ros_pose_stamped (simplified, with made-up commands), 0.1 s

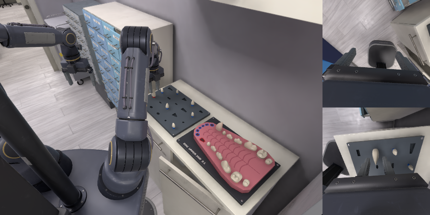R 565 -199 848, -1 0 -100, 67 -74 -1, 34. L 456 134 955, 0 0 -100, 0 -100 0, 110. Base. Camera -257 -352 1454, 74 11 -66, 11 -99 -4
right_pose: {position: {x: 0.5652, y: -0.1987, z: 0.8482}, orientation: {x: -0.933, y: -0.360, z: 0.004, w: 0.001}}
right_gripper: {position: 0.0343}
left_pose: {position: {x: 0.4564, y: 0.1343, z: 0.9546}, orientation: {x: 1.000, y: 0.000, z: 0.000, w: 0.000}}
left_gripper: {position: 0.1100}
base: {forward: 0.0000, left: 0.0000, turn_left: 0.000}

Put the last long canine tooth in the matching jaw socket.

right_pose: {position: {x: 0.5698, y: -0.1925, z: 0.8254}, orientation: {x: -0.933, y: -0.359, z: 0.001, w: 0.001}}
base: {forward: 0.0000, left: 0.0001, turn_left: 0.000}
